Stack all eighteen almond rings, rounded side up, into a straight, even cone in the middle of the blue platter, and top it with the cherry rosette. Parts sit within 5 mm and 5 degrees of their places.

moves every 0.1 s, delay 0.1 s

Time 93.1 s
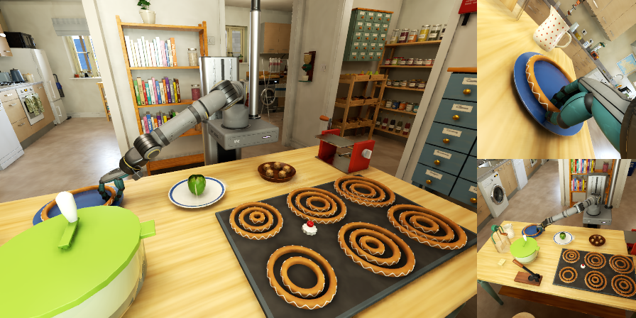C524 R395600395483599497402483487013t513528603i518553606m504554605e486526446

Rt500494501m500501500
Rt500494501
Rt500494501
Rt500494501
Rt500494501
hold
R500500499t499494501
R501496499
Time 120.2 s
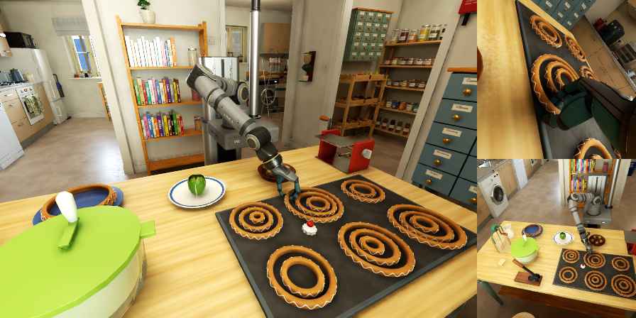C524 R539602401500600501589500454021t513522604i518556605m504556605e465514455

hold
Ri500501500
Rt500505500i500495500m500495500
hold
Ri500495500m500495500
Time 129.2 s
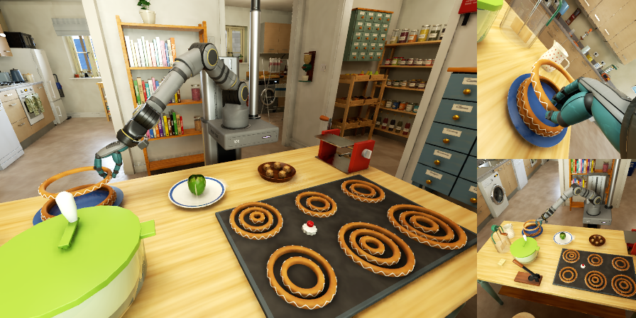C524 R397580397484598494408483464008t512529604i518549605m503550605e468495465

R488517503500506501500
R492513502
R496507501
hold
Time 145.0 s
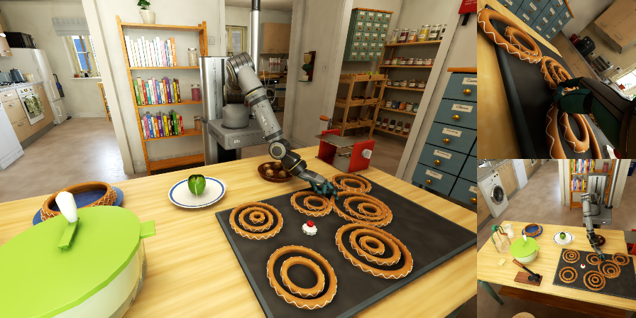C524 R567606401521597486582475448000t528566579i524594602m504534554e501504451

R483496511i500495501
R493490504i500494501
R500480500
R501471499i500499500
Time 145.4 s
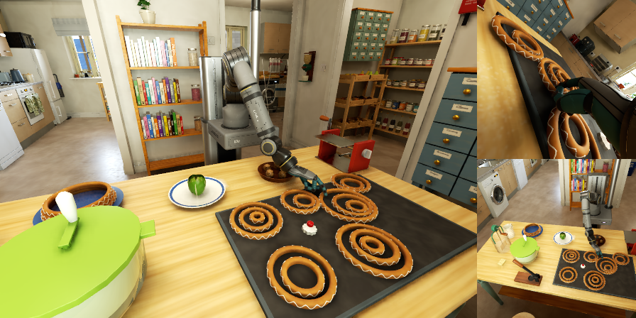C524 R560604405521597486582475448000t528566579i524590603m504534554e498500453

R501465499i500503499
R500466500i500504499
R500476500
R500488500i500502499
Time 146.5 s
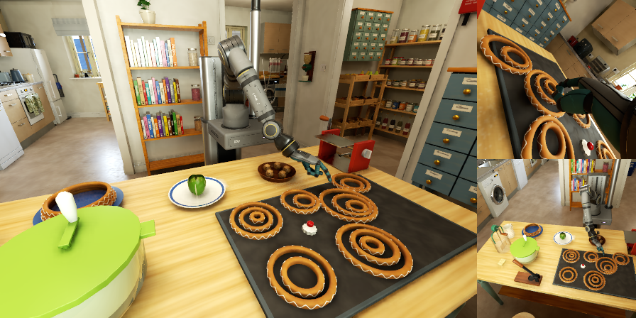C524 R561590405521597487582475448000t528566579i524593602m504534554e494491459

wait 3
R500500499t500499502
Rt499487513i498499501m500498509
Rt494463525i496498501m500509534
Rt491443524i494496502m499535548
Rt489437512m499555540
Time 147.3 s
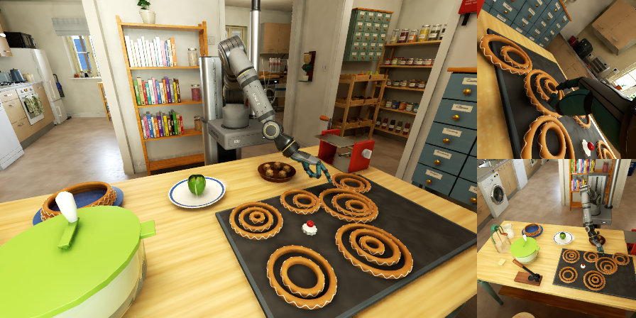C524 R561590405521597487582475448004t525546597i521591603m504534575e494492459

Rt489457502i497498501m499548519
Rt492475496
Rt496489497m500511499
hold
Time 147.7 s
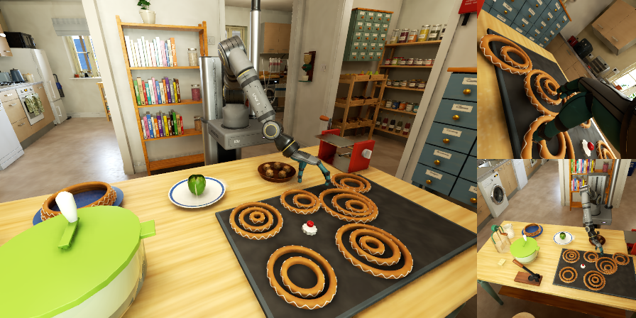C524 R561590405521597487582475448081t513493604i518589604m503586605e494492459

hold
hold
R501499500501500501500t500508501i500494501m500497500
R503499499502501502500t500514501i500488501m500491500
R506499498503502504500t500516501i500485501m500487500
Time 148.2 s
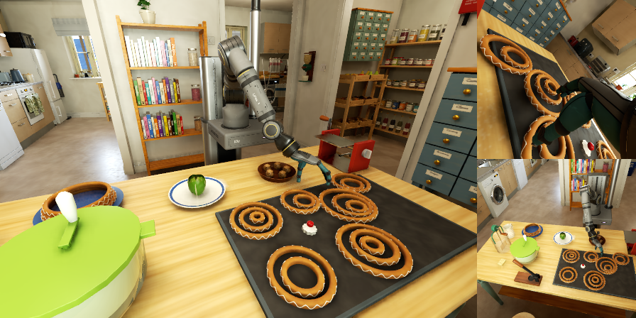C524 R561590405521597487582476448081t513491603i517587605m503589605e494492459

R509499497504502506500t500514500i500488500m500488500
R512499496505503508500t500514500i500489500m500488500
R514500495506504509500t500514500i500489500m500488500
R514501494507504510500t500513500i500488500m500488500
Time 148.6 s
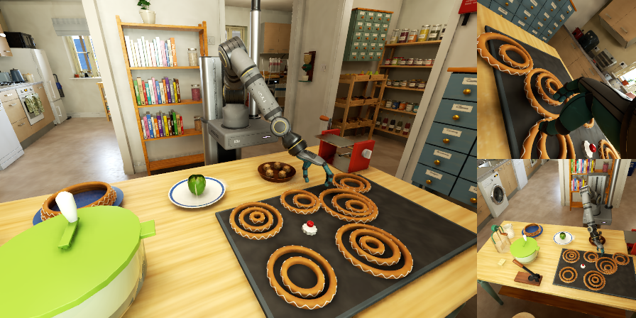C524 R564590404512599492582485445047t513511604i517569605m503573605e494492458

R513503495507504509500i500489500m500488500
R509505496505503507500t500502500i500494500m500489500
R507506498503502505500t500502500i500496500m500495500
R504504499t500499500m500501500
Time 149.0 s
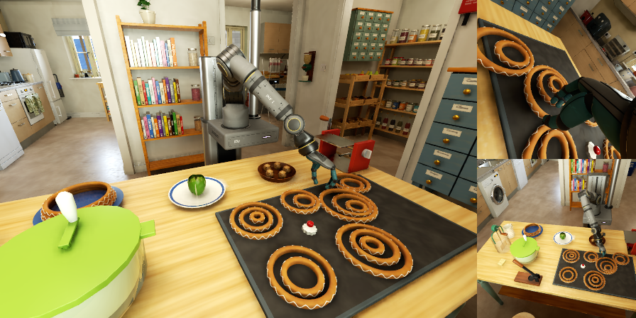C524 R568592403501600499580498440025t513521604i517558605m504558605e493499454

R502502499501501501500t500505499i500495499m500500499
R500500500t500501500i500499500m500498500
Rt500503499i500497499m500498500
R499499500t501509498i500494498m500496499
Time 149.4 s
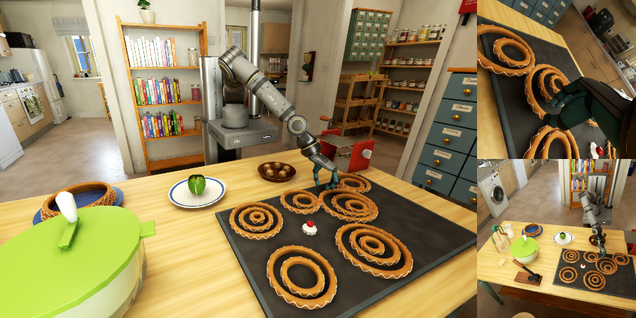C524 R569593403500600500580500439021t513523604i517555605m504558605e495500453

Rt499500500i500501500m500501500
Ri500504501m500500501
R499504500
R499512500t500497501
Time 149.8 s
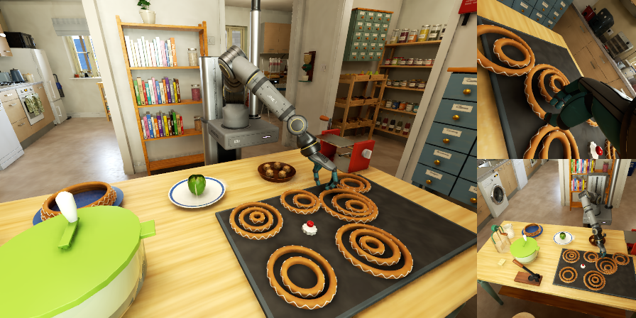C524 R569593403500600500580500439019t513524604i517555605m503557605e495500453

R499519499m500499500
R499519499
R499515499
R501510500
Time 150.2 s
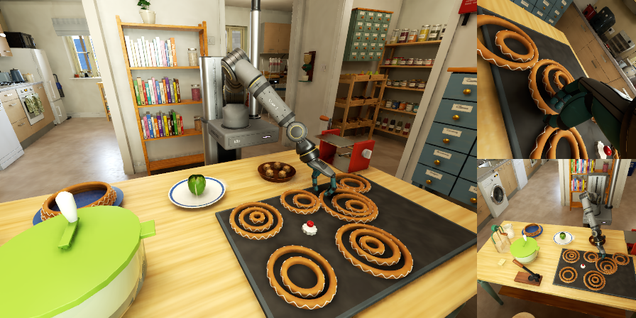C524 R569599402500600500580500439021t513522604i517556605m504556606e497502452

R501506499
R500504500
R499503500
R499504500
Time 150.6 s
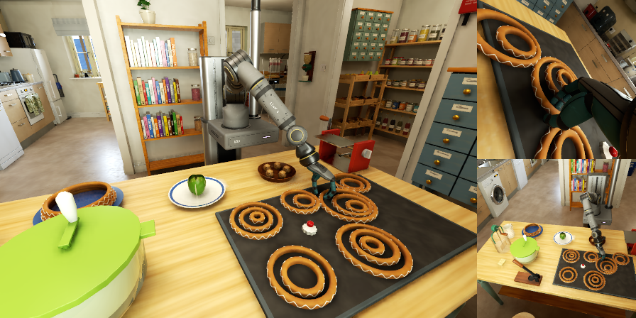C524 R569601402500600500580500439021t513522604i517556605m504556606e499503452

R499504500
hold
hold
hold
R499502500500500500500t500505500i500495500
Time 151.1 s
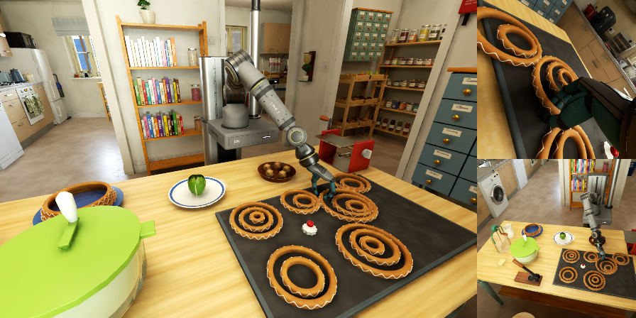C524 R569602402500600500580500439021t513522604i517556605m504556605e500503452

hold
Ri500494500
Rt500503499i500497499m500498499
Rt501508497i500493497m500496498
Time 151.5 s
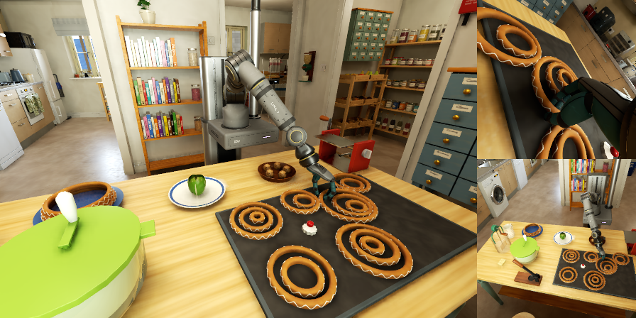C524 R569602402501600500580499439016t513527605i517554606m504556606e500503452

Rt502514495i500489496m500494498
Rt502515494i500488496m500494498
Rt501514495
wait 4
R499498500
R499493500
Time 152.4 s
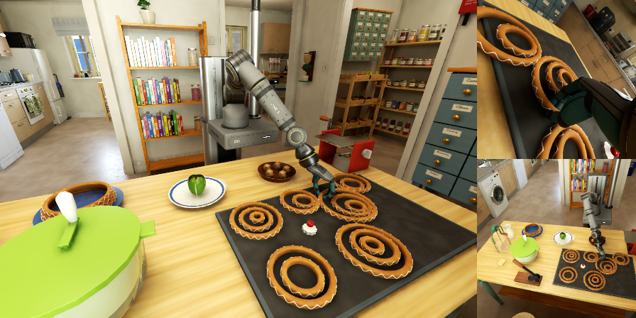C524 R569602402500600500580500439009t513530603i518552605m503553604e500503452

R500488500
R502485499
R506488495
R515492489
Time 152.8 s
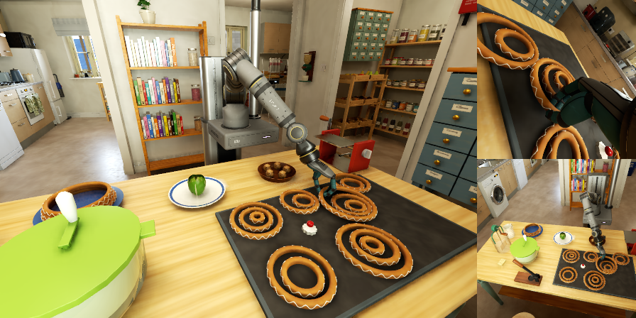C524 R569598402500600500580500439009t513530603i518552605m503553604e498502452

R520496484
R522500483
R517502486
R510504492
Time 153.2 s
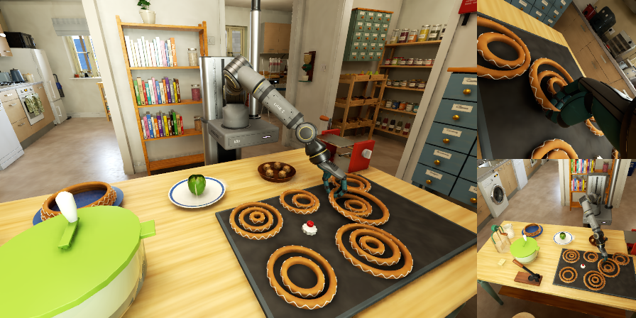C524 R576597397500600500580501439009t513531603i518551605m503554605e499508450

R504503496t501507498i499494498m500497499
Rt501500500i500501500m500499500
Rt500499500m500501500
R499500500i500501500
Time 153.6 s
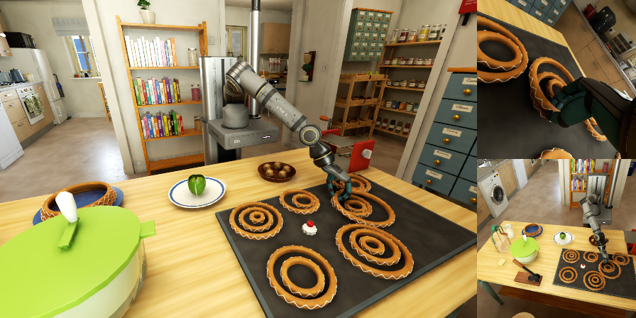C524 R578598395500600500580500439012t513529603i518553605m503554605e501511449

R499501500
R500502500e497504499
R500502500e498504499
hold
hold
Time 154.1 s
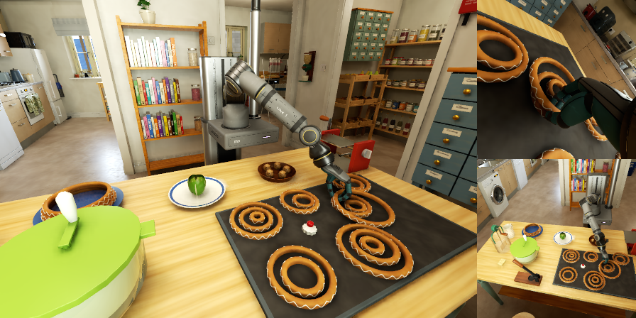C524 R578599396500600500580500439013t513529603i518553605m503555605e501512448

hold
Rt500496501i500496500m500496500
hold
Ri500498500m500501500
Rt500506499i500498499m500500499
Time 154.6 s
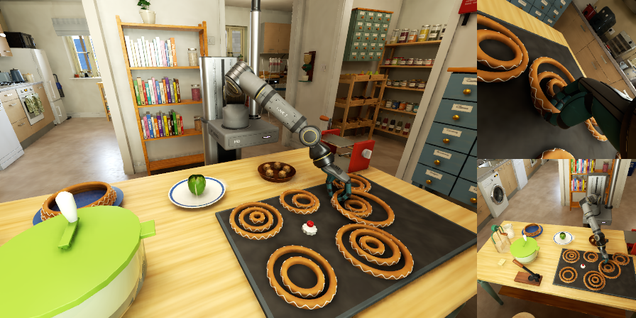C524 R578599396500600500580500439013t513526604i518550605m503552605e501512448

Rt501513496i500494497m500498498
Rt502518494i499491496m500495498
Ri499490496
Rm500495499
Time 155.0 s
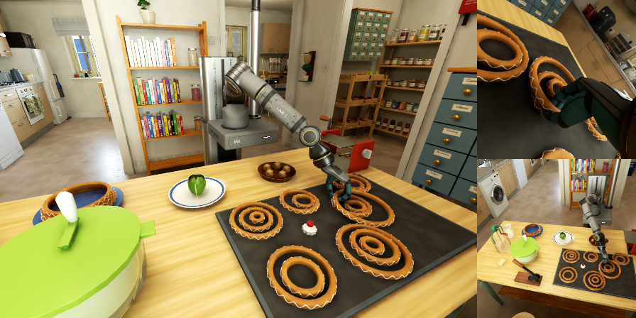C524 R578599396500600500580500439010t513529603i518550604m503553604e501512448

hold
Ri500490496
Ri500489496
hold
R499498500500500499500
R499494500
R499489500499500498500
R499483500498500498500
R497478501497501497500
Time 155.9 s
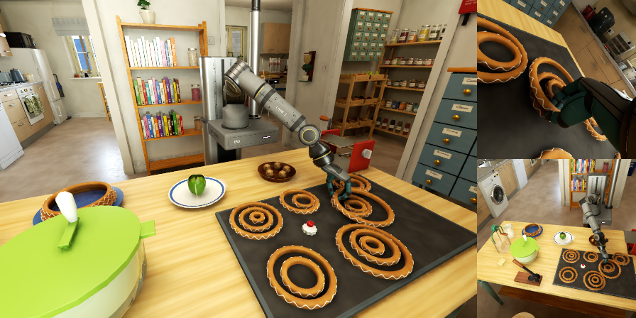C524 R578598396501600500580499439009t513529604i518550604m503552605e500511449

R494474501497502496500m501494497
R487473501498504497500
R478475500499507498500
R469478500500510500500
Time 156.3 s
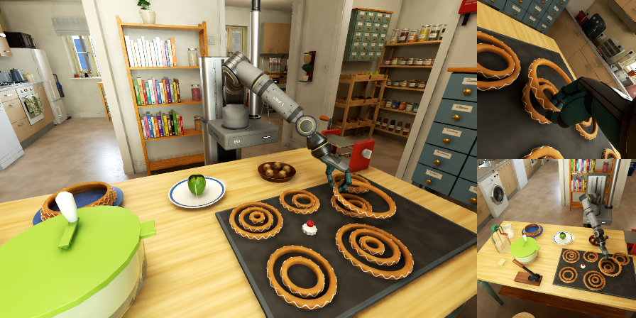C524 R577590396505600496578494438009t513529603i518550605m504553605e498503452

R462480501501512501500
R455481501502515501500
R449481501502517501500
R444483501502519502500
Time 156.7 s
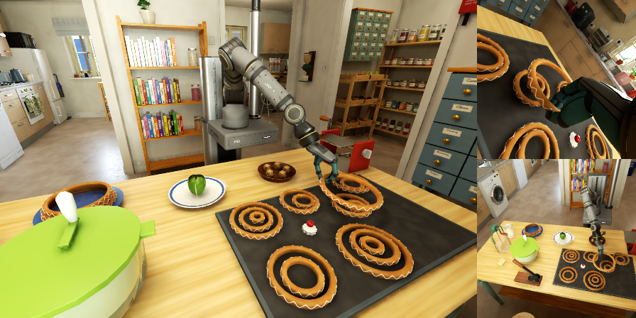C524 R563582396504600496568494427009t513529603i518550605m504552604e494492459

R440484501502520502500
R438486501502521501500e488477527
R437487501502521501500
R436488501502521501500
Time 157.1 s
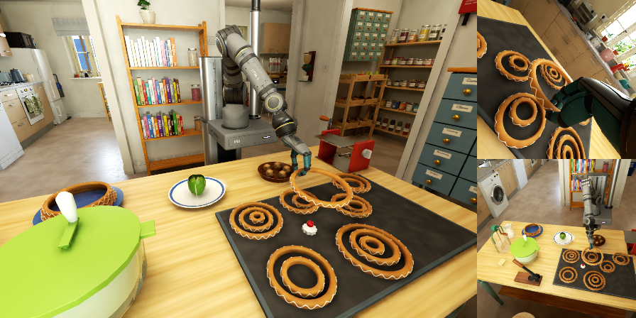C524 R542576396502600497549497413009t513529603i518550605m504552604e491481469

R436488501502521501500
R436489501502522501500
R436489501501522501500
R437489501501522500500
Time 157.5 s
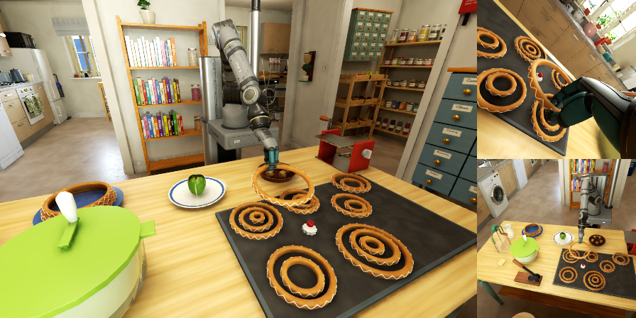C524 R522572396501600499527499404009t513529603i518550605m504552604e486476478

R437489501500521500500
R436490501500521500500
R436491501500521501500
R436491501500521501500
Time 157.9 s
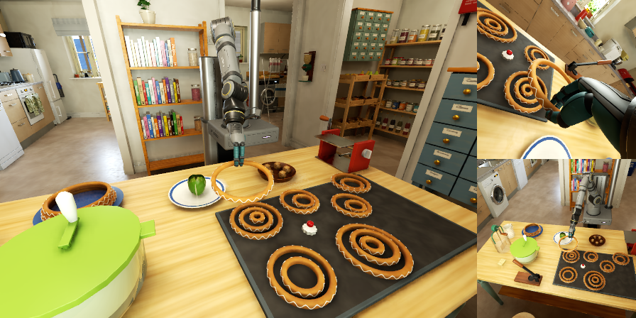C524 R496568396501600500497500400009t513529603i518550605m504552604e484473484

R436493501499522501500e493499506
R436496501498522501500
R436500502498522501500
R436503502498521501500
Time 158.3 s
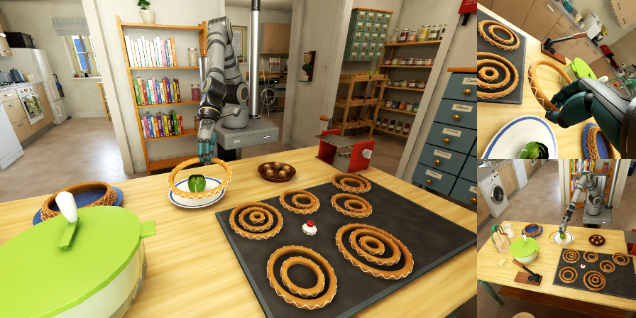C524 R473566397500600499470499405009t513529603i518550605m504552604e482473486

R436507501498521501500
R436509501498521502500
R437512501498521502500
R438512501498521503500
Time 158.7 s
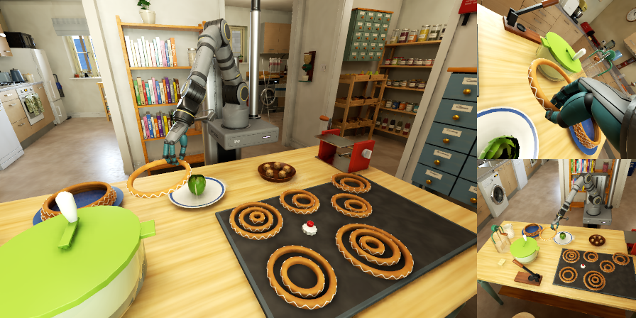C524 R450568397499600497446497416009t513529603i518550605m504552604e479475483

R438513501498521503500e487516480
R438513501497521503500e486519479
R438514501497521504500e484522479
R440514501497521504500
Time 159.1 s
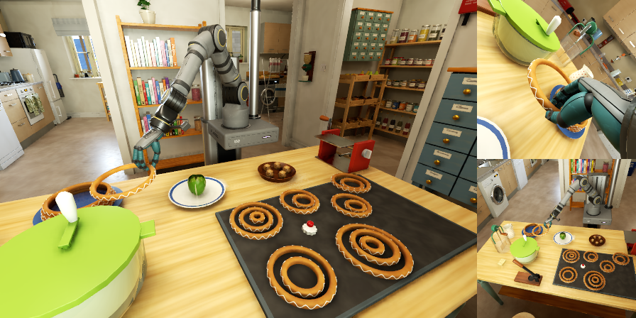C524 R427573397495600495426493433009t513529603i518550605m504552604e474481476

R443514500498520504500
R448513500498518504500
R454512500498516504500
R462512500498513504500
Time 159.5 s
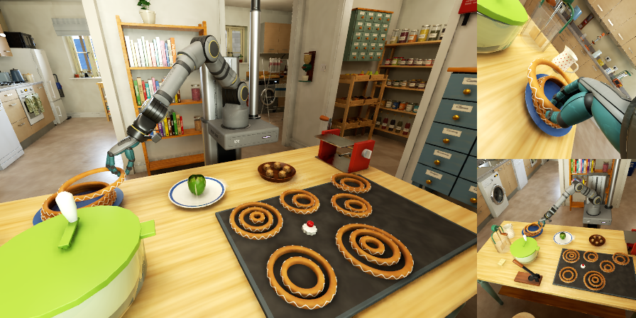C524 R406578398490599494412489454009t513529603i518550605m504552604e468490469

R469511500499510503500
R478511499499507503500
R485509499499505502500
R492506499499504502500
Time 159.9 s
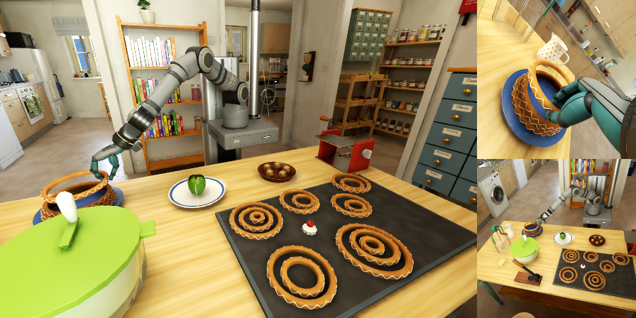C524 R393582398486599495407485467009t513529603i518550605m504552604e464498465

R496502500500502501500
hold
hold
hold
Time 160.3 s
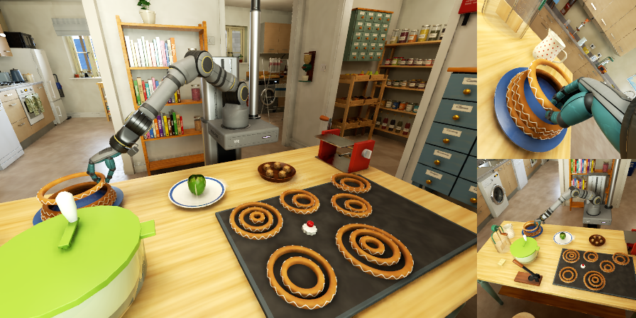C524 R391584398485599495406484470009t513529603i518550605m504552604e463501463

R501503500i499490496m500493497
R500506501500500499500
R501509502
R500509502501500498500
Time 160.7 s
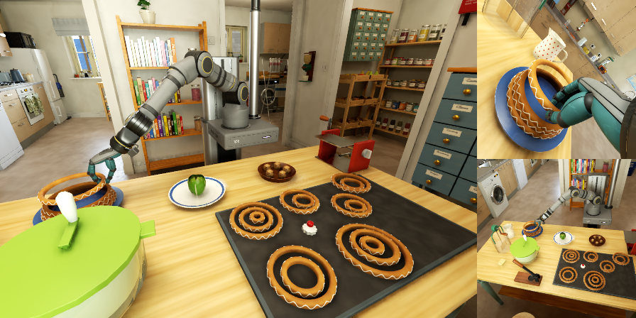C524 R391585398485599495406484470009t513529603i518550605m504552604e463501463

R501509501
R500510500
R501510500
R501509500
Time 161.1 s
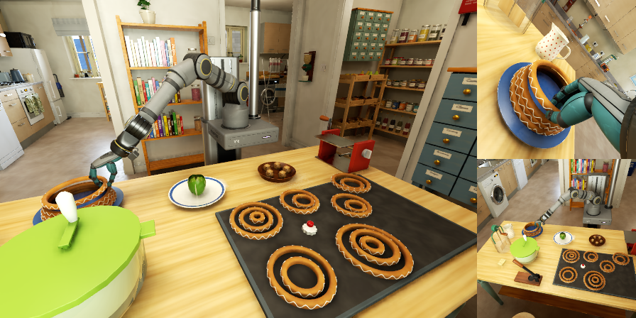C524 R391589398487599496406486470009t513529603i518550605m504552604e462503462

R501507500
hold
hold
hold
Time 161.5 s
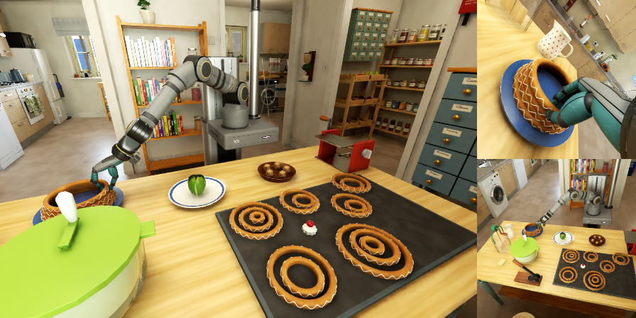C524 R391591398487599496406486470009t513529603i518550605m504552604e462505461

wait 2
R500500500t501507498i500495498m500496498
Rt499500500i500499500m500499500
Rt500499500i500501500m500501500
Rt500499500i500502500m500502500
Rt500499500i500502500m500503500
Rt500499500i500502500
Rm500501500
Rm500499500
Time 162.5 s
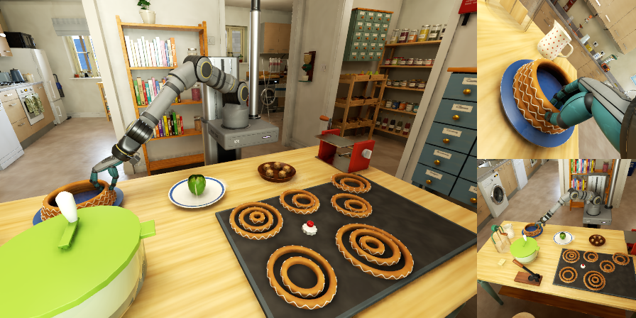C524 R391592398487599496406486470015t513526604i518553605m504555605e462505461

Rt500498500i500501500m500499500
Rt500497500i500502500m499500500
hold
Rm500501500
Rt500499501
hold
R501497499
R501492499
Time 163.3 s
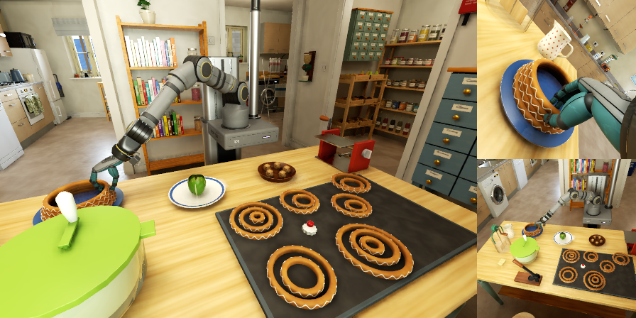C524 R391592398487599496406486470020t513523604i518555605m504555605e462505461

R504485497500498500500
R509479493500496499500
R518478484500493499500t500499500
R528482475501489498500
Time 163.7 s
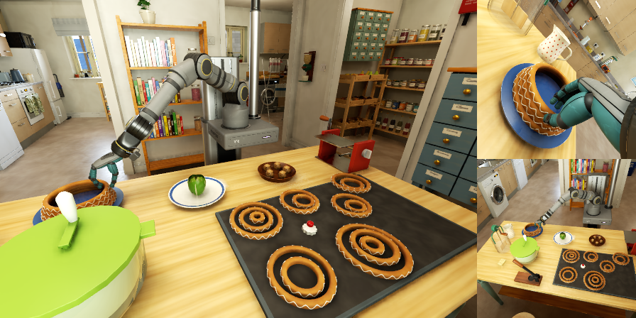C524 R392587397487599495406486468020t513523605i518555605m504556605e463502463

R539489466502484497500e502495502
R546492461502481496500e501498501
R550494460502479497500e502499499
R553494461501478497500
